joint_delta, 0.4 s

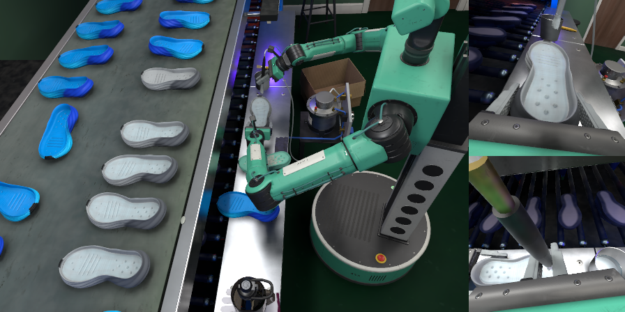R joints 36 47 -46 117 31 -58 33, 641 -197 855, 73 29 -61, 39 -92 2, 15. L joints 62 30 -101 89 -25 8 -94, 591 -47 721, 25 -88 -40, -96 -27 -1, 92. Torso joints 571. Base. Camera 151 981 1920, 32 -53 -78, -92 -38 -11

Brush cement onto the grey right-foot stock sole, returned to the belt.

R500500500500500500500485 L500500500500500500500499
